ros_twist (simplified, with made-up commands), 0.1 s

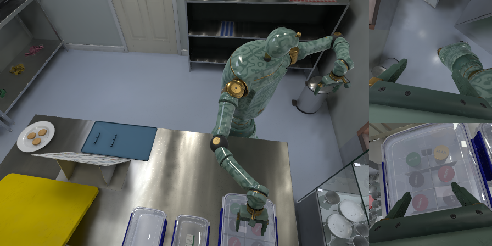R 608 -626 135, 35 -37 -86, -73 -69 0, 98. L 357 298 178, 0 -1 -100, -49 -87 1, 110. Base. Camera 596 -894 1204, -49 30 -82, 61 79 -7

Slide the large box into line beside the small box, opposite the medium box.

right_twist: {linear: {x: -0.045, y: 0.044, z: 0.120}, angular: {x: 0.00, y: 0.00, z: 0.00}}
right_gripper: {position: 0.098}
left_twist: {linear: {x: 0.000, y: 0.000, z: 0.000}, angular: {x: 0.00, y: 0.00, z: 0.00}}
left_gripper: {position: 0.110}
cmd_vel: {linear: {x: 0.000, y: 0.000}, angular: {z: 0.00}}
